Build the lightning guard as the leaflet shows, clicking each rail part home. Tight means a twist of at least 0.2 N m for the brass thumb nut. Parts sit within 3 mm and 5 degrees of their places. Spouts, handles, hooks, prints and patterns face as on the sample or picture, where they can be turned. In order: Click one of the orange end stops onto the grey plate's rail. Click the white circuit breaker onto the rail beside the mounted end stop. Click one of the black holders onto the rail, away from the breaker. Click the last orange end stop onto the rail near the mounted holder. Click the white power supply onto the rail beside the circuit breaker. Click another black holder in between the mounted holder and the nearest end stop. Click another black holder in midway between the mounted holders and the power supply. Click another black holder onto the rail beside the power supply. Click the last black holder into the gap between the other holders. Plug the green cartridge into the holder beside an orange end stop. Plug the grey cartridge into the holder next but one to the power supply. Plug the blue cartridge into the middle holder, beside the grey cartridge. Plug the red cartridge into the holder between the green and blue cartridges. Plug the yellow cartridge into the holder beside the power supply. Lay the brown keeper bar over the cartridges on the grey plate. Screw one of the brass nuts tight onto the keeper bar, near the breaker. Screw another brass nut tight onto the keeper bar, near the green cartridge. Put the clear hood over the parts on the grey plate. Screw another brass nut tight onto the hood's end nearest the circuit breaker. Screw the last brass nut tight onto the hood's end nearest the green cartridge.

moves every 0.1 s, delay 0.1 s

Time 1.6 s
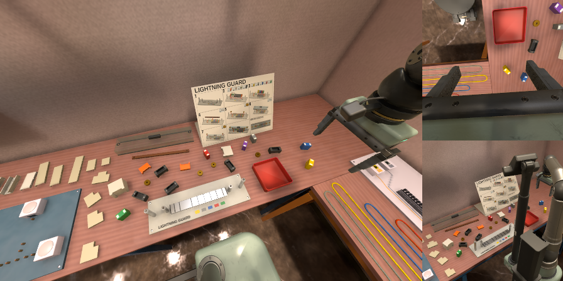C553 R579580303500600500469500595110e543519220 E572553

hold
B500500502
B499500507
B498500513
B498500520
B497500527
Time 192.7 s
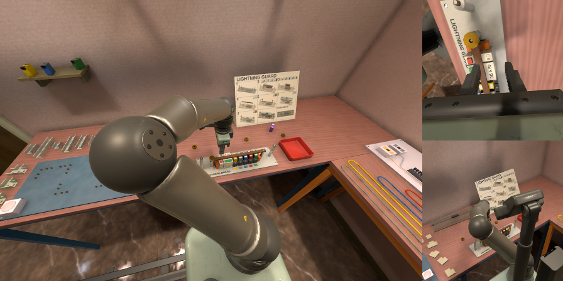C548 R510633356500600500483500599040e474538280 E488549

R516503514500481500500
R516504514500481500500
R516504515501481500500
R515504514501482500500
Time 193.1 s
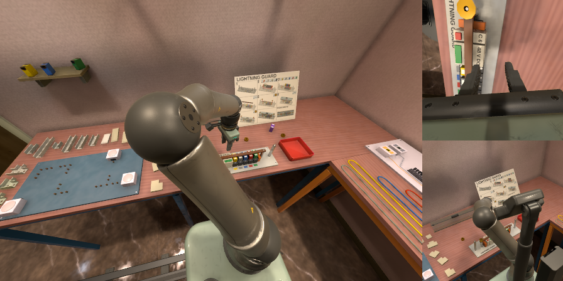C548 R517635362500600499455501589040e482535288 E488549

R516503514500482500500
R516503514500481500500e511501518
R516504514500481500500
R515504514500481500500
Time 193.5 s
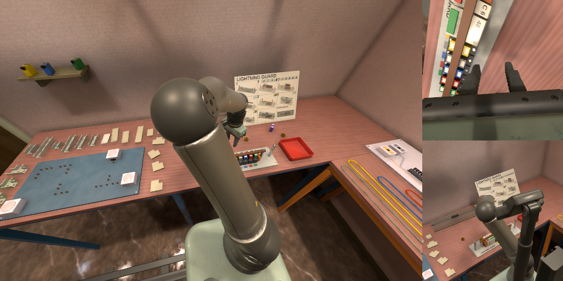C548 R524636368500600500432500573040e488534296 E488549

R516503515500481500500
R516504514500481500500
R516504514501482500500
R516504514501482500500
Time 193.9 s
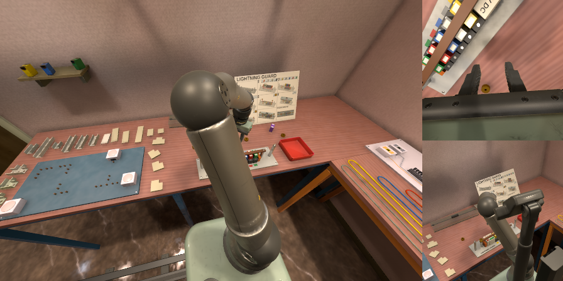C548 R531638374500600499414500550040e494535304 E488549

R515503514500481500500
R515504514500481500500
R516504514500481500500
R516504514500481500500e509506516
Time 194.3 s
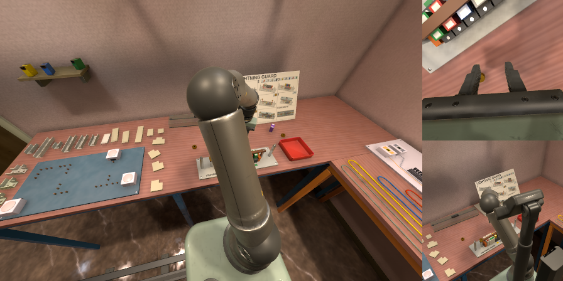C548 R538640381500600500403500523040e499536311 E488549

R515504514500482500500e508506516
R515504513500482500500e510505514
R515505513500481500500e512505513
R514506512501481500500e512506513
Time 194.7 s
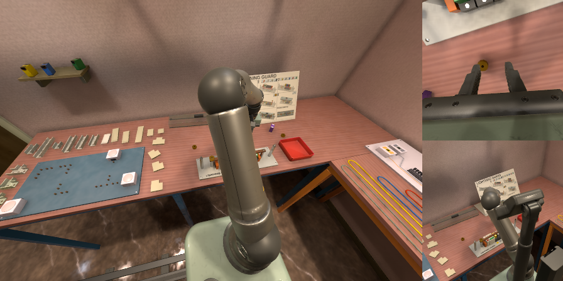C548 R544642387500600499400500495040e503539318 E488549

R512507511501482500500
R510508509500483500500
R506509506500486500500
R503507503500491500500
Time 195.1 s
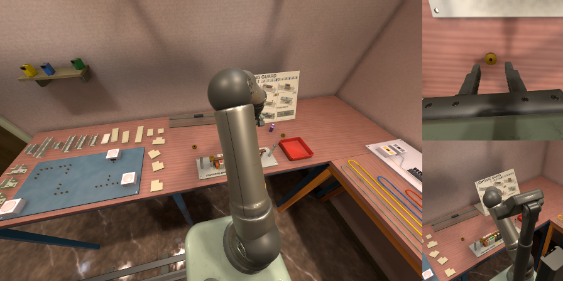C548 R549645391500600499405500468040e508541324 E488549

R501503501500495500500
hold
hold
R500510499
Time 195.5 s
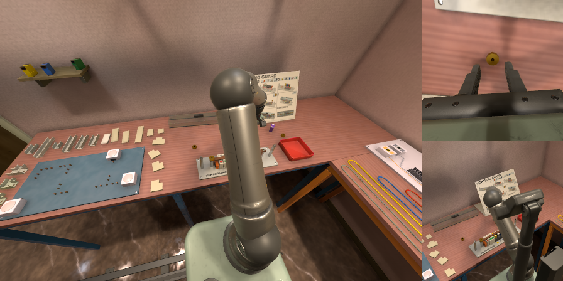C548 R550646392500600500408500462040e510542325 E488549

R501521499500501500500
R501523499
R500519500
R500514500
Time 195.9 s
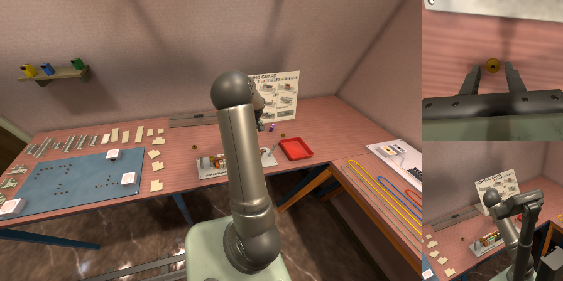C548 R550654392500600499407500463040e510544328 E488549

R500510500
hold
R500501500
R500500500501500500460
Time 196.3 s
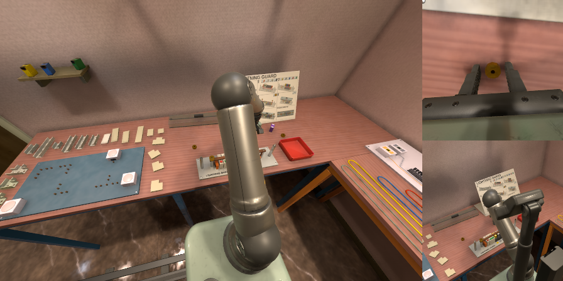C548 R550658392500600499407500463040e510546330 E488549

hold
hold
hold
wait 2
R500492500500497499500
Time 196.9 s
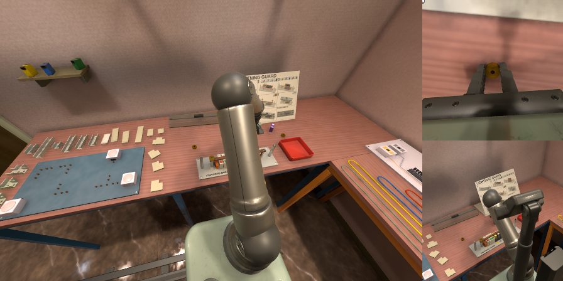C548 R550658392500600500407500463023e510546330 E488549

R501483499500494499500
R504479491500489500500
R508480483499485501500e507483481
R510480476499483500500e508481478
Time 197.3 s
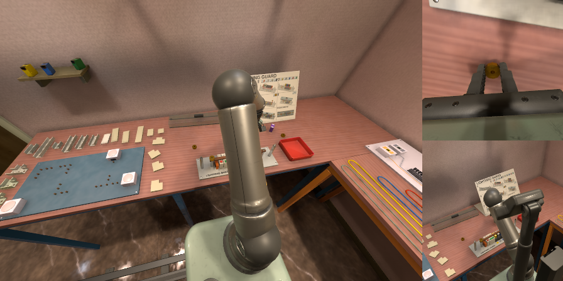C548 R551652390501600501411501454023e512542326 E488549

R510480473500482500500e511479474
R512480471500481500500
R512481471499481500500
R512482471499482500500
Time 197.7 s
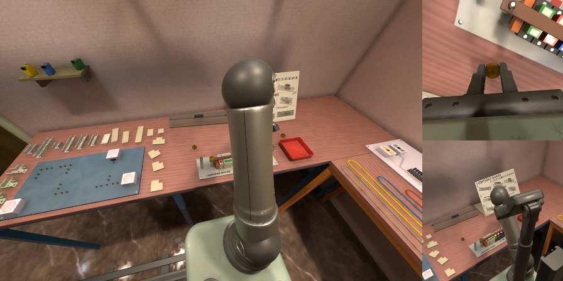C548 R555643379500600501427501431023e516533315 E488549

R512482471500482500500
R512482471500482500500
R511483473499483500500
R508487480499487500500
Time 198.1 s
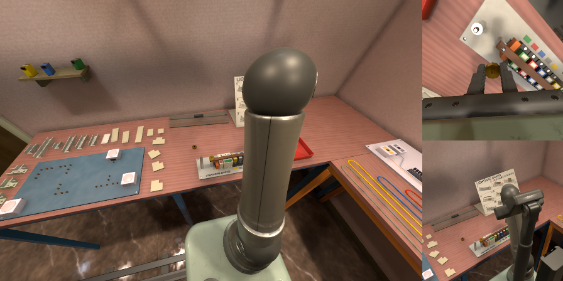C548 R561635366500600501449501414023e523526301 E488549

R506491486500491500500
R503496493
R501499498500499500500
hold
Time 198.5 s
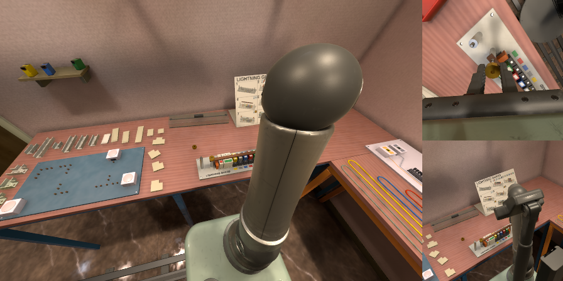C548 R563631359500600500462500407023e527523293 E488549

hold
R500509500
R500517501
R499517501
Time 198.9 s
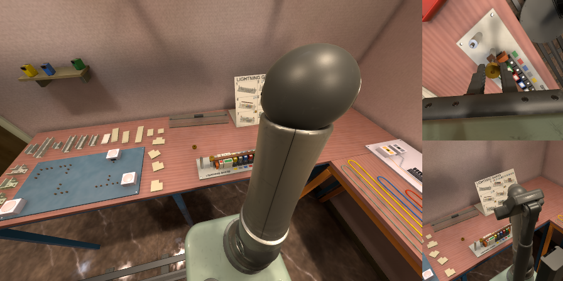C548 R563632359500600500462500407023e527523294 E488549

R500511500
R500507499
R500505500
R500503500
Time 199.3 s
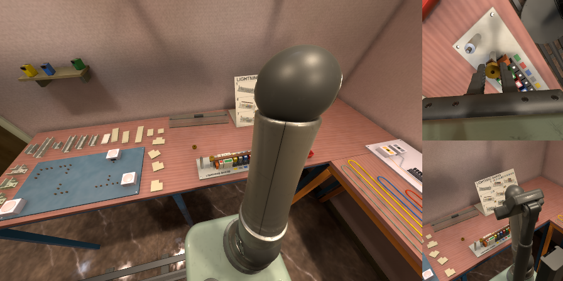C548 R563638359500600500462500407023e526524298 E488549

R500502500
R500501500
hold
hold
R500501500500511499500
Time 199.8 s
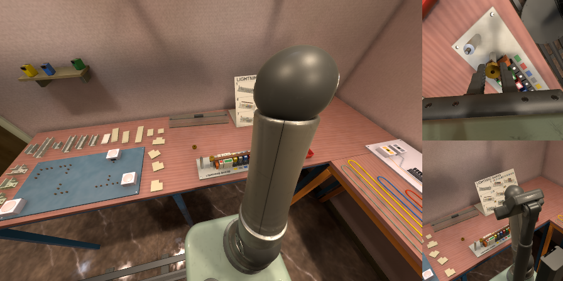C548 R563639359500600500462500407023e526525299 E488549

R500501500500525499500e492502504
R500501500500538500500
R500501500500548500500
R500501500500553500500
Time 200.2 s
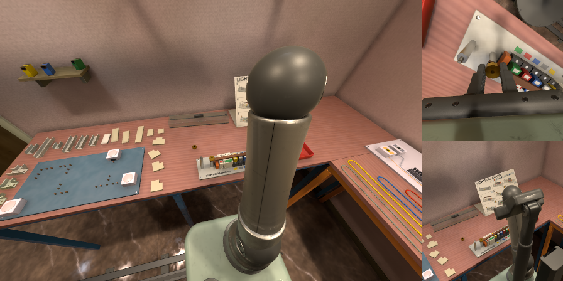C548 R563639359500600500427500432023e523525300 E488549

R500501500500554500500e483506508
R500501500500554500500
R500501500500554500500
R501501500500555500500e479508512
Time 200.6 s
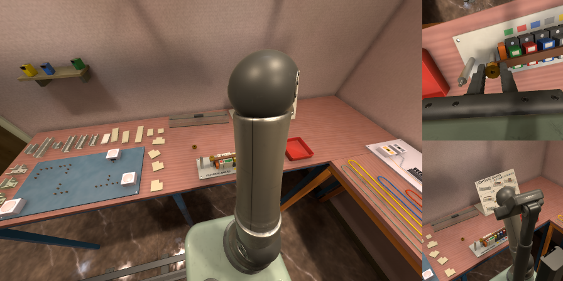C548 R563639359500600500400500506023e517527302 E488549

R501501500500555499500
R501501500500554499500
R501501500500554499500
R501501500500554499500e472517517
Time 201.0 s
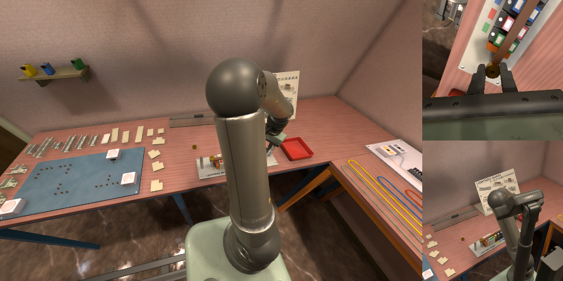C548 R563639359500600500428500570023e508531307 E488549

R501501500500554499500
R501501500500554499500
R501501500500555499500e474524519
R501501500500555499500
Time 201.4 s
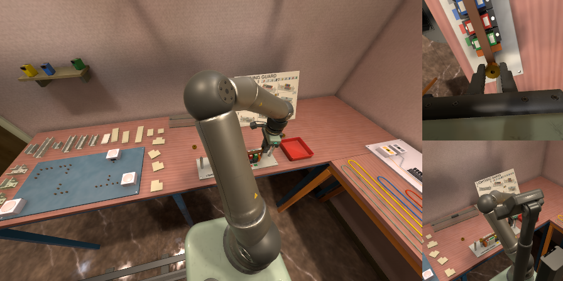C548 R563639359500600500512500599023e497538314 E488549

R501501500500554499500e476527519
R501501500500554499500
R501501500500554499500
R501501500500554499500e482529517
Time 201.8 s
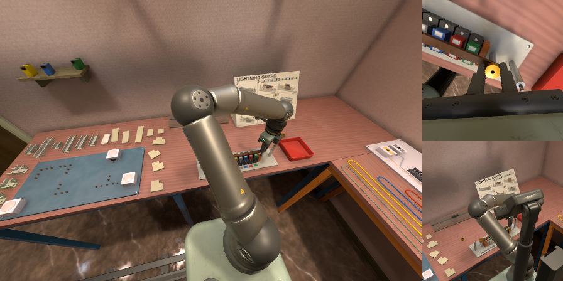C548 R563639360500600500581500559023e487549322 E488549

R501501499500553499500
R501500499500546499500
R501500499500537499500e490522511
R501500499500527499500
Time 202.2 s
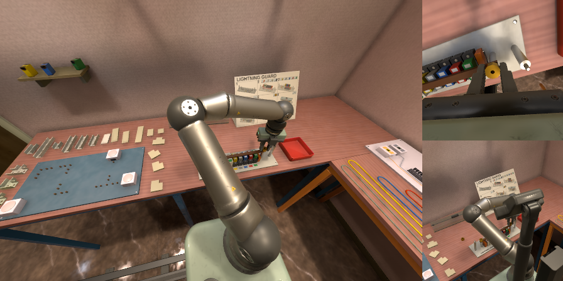C548 R563639360500600500600500491023e481560328 E488549

R501501499500518499512
R500501499500509499500
R500500500
hold
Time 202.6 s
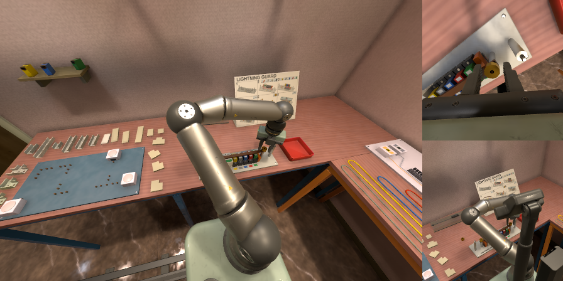C548 R563639359501600500595499468035e479565330 E488549

hold
hold
R500500500500477500500
R500500500500455500500
R500500500499447500500e512475487
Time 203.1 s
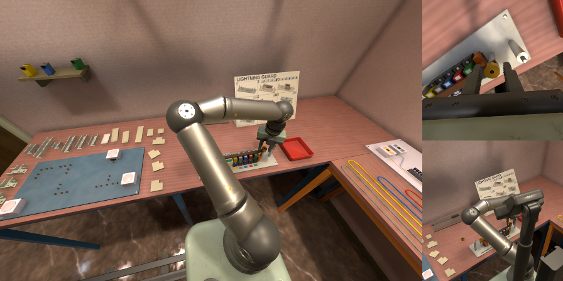C548 R563639359501600500598499482035e480563329 E488549

R499500500499446500500
R500500500500446500500e516474485
R500500500500446501500
R500500501500446500500
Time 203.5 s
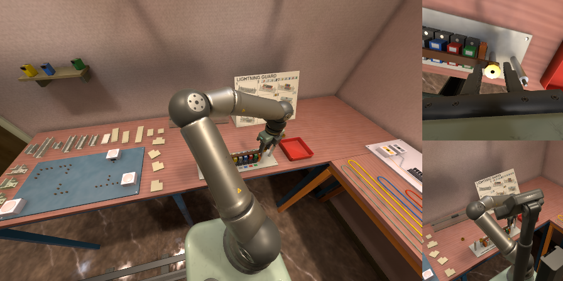C548 R563639359501600500581499559035e485551323 E488549

R500499500500447500500e520476483
R500499499499447500500
R500500500499446500500
R500500500500446500500e525480483
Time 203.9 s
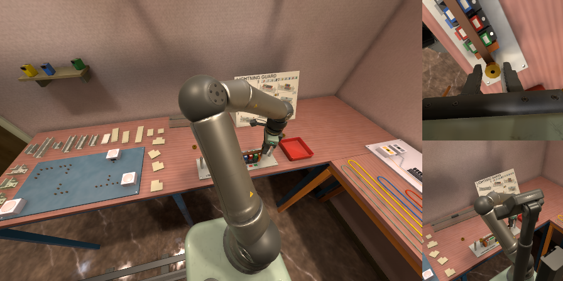C548 R563639359501600500512500599035e495540315 E488549

R500500500500447500500
R500500500500447500500
R500500500500446500500e524486486
R500500500499447500500
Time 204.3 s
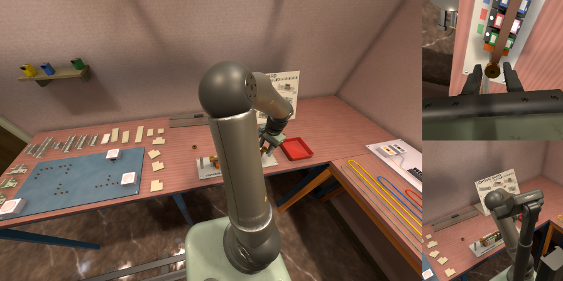C548 R563639359501600500436500577035e506532308 E488549

R500500500499447500500
R500499500500446501500
R500500500500446500500e517494491
R500500500500447500500
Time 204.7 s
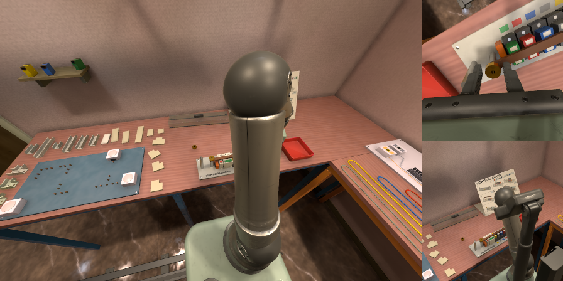C548 R563639359500600500400500505035e517527303 E488549

R500500500500447500500
R501500500500446500500
R500500500499446500500
R500500500499447500500e508498497
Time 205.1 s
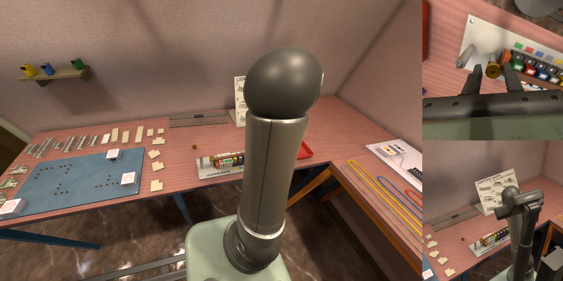C548 R563639360500600500421500438035e523525300 E488549

R500500500500447500500
R499500500500446500500
R500500499500448500500
R500500500500460500500
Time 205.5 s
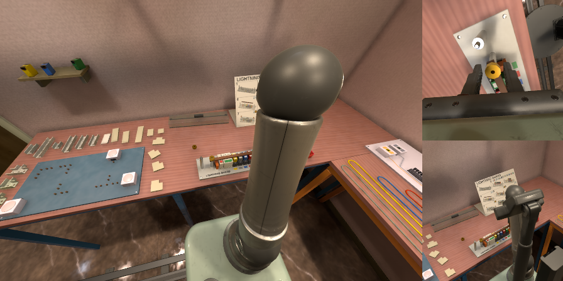C548 R563639359501600500502500400035e527525298 E488549

R500500500500473500500
R500500501500486500500
hold
R500500500
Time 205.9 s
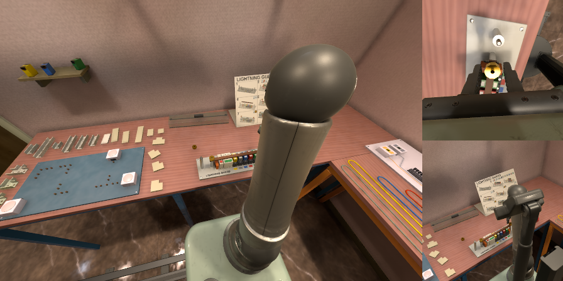C548 R563639359501600500544500410035e529524297 E488549

R500500500500500500465
hold
R500500500
hold
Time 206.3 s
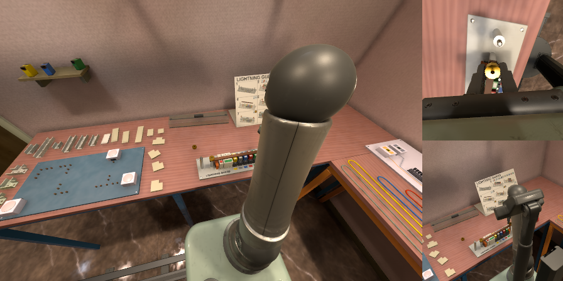C548 R563639360501600500545500411023e529524297 E488549

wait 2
R500500500500512500500
R500500500500525500500e494501503
R500500500500538500500
R500500500500549500500
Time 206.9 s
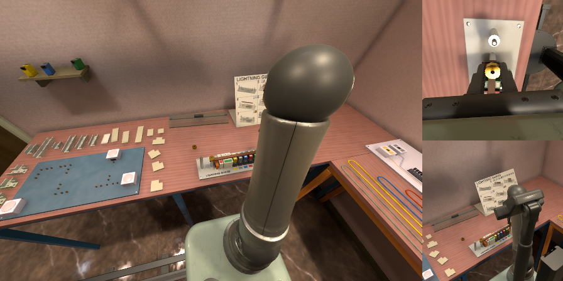C548 R563639359501600500528500404023e528524298 E488549

R500500500501553500500
R500500500501554500500e489502504
R500500500500554500500
R500500500500554500500
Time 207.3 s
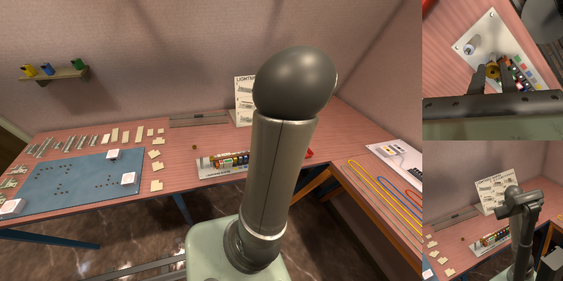C548 R563639359500600500453500412023e524525299 E488549

R500500500501554500500
R500500500500554499500e485504506
R500500501500554500500
R500500501500553500500e481507509
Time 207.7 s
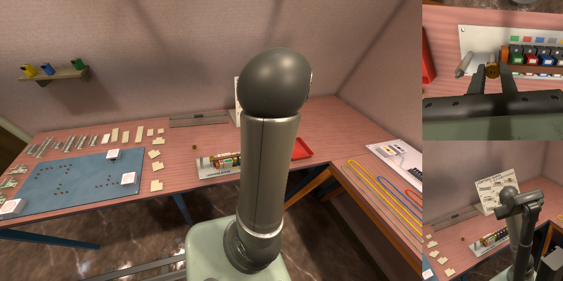C548 R563639359500600500403500475023e519526302 E488549

R501500501500553499500
R501500501500554499500
R501500500500554499500e476511513
R501500500500554499500
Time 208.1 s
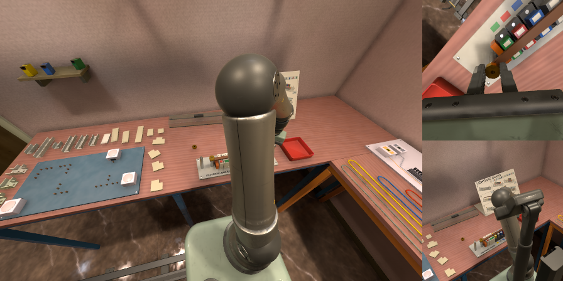C548 R563639359500600500415500553023e511530306 E488549

R501500500500554499500e473516516
R501500500500554499500
R501500500500554499500e473521518
R501500500500553499500
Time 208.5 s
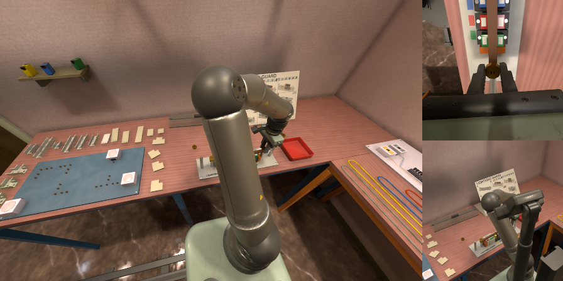C548 R563639359500600500482500598023e500536312 E488549

R501500500500553499500
R501500500500554499500e476527519
R501500500500554499500
R501500500500554499500
